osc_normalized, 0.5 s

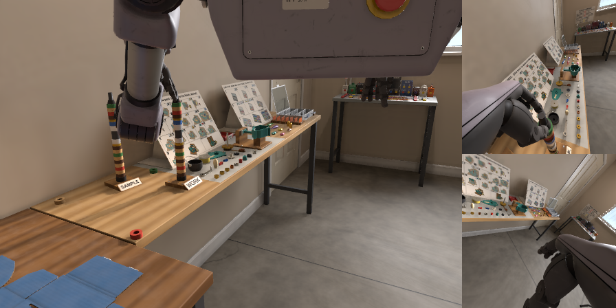R 465 -290 305, 0 0 -100, 100 0 0, 96, tips 15 -12 123, 26 105 124, 5 106 125, -16 106 122, -40 102 103. L 614 311 308, 3 -37 -93, -98 -18 4, 7, tips 14 -30 125, 22 -59 125, 5 -45 63, -12 -43 56, -28 -40 51. Base. Camera -470 116 445, 95 1 -30, 0 -100 -2

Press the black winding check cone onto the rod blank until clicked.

[0.000, 0.000, 0.000, 0.000, 0.000, 0.000, -1.00, 0.000, 0.000, 0.000, 0.000, 0.000, 0.000, 0.000, 0.000, 0.000, 0.000, 0.000, 0.000, 0.000, 0.000, 0.000, -0.180, 0.125, 0.251, 0.000, 0.000, 0.000, 0.70, 0.005, 0.045, 0.001, 0.007, -0.052, 0.002, 0.000, 0.004, 0.035, -0.001, 0.010, 0.032, -0.001, 0.007, 0.025, 0.000, 0.000, 0.000]
